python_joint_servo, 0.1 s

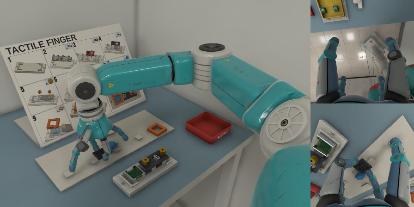R joints 39 81 -42 98 -98 91 -114, 408 -501 49, -8 -10 -99, 75 -67 0, 27, tips 0 -20 123, 81 0 119, 0 20 123, -79 0 120. L joints 106 18 -66 74 -77 100 -9, 416 -49 260, 0 0 -100, 0 -100 0, 126, tips 0 73 123, 73 0 123, 0 -73 123, -73 0 123. Torso joints 472. Camera 208 36 536, 10 -85 -51, -99 -14 4
right.servo_j([0.687, 1.410, -0.735, 1.704, -1.706, 1.597, -1.986])
right.gripper.move(0.027)
right.move_thumb(0.000, -0.020, 0.123)
right.move_index(0.081, 0.000, 0.119)
right.move_middle(0.000, 0.020, 0.123)
right.move_ring(-0.079, 0.000, 0.120)
left.servo_j([1.857, 0.314, -1.150, 1.298, -1.345, 1.748, -0.164])
left.gripper.move(0.126)
left.move_thumb(0.000, 0.073, 0.123)
left.move_index(0.073, 0.000, 0.123)
left.move_middle(0.000, -0.073, 0.123)
left.move_ring(-0.073, 0.000, 0.123)
torso.move(0.472)

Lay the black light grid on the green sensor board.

right.servo_j([0.619, 1.500, -0.726, 1.909, -1.688, 1.596, -1.872])
right.gripper.move(0.012)
right.move_thumb(0.000, -0.011, 0.118)
right.move_index(0.075, 0.000, 0.122)
right.move_middle(0.000, 0.006, 0.117)
right.move_ring(-0.075, 0.000, 0.122)
